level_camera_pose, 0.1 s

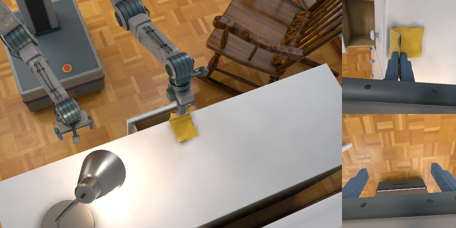R -236 1556 559, 0 100 0, -92 0 -39, 110. L 150 1302 555, 13 95 -30, 37 -32 -87, 3. Camera 2216, 8 92 38, 100 -9 0
R441889390500600500408500461110 L538826389513595470537468413003

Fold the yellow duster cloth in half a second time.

L539826387513595470537468413000
